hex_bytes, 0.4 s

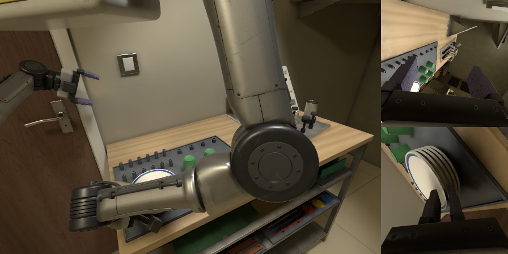R -163 401 359, 23 70 67, -23 71 -67, 18. L -388 165 694, 76 45 48, 44 -89 14, 94. Base. Camera 474, -3 45 89, 100 6 0

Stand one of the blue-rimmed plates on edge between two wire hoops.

7FB7FC82D800800800FF3800800800800800800000800800800
